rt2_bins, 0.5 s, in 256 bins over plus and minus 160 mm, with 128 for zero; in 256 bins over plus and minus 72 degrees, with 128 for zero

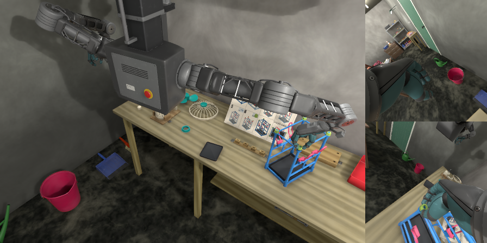R 189 -690 295, -1 -1 -100, -15 99 0, 12, tips 15 33 124, 24 60 125, 7 60 125, -10 42 56. L 113 522 453, -1 1 -100, 95 -30 -1, 26, tips 15 -26 124, 24 -68 126, 6 -67 125, -10 -40 66. Base. Camera -733 -682 1078, 64 44 -63, 55 -84 -3

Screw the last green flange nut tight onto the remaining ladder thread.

0 128 128 128 128 128 23 255 128 128 128 128 128 128 128 128 128 128 128 128 128 128 128 128 128 128 184 128 128 128 128 128 128 128 128 128 128 128 128 128 128 128
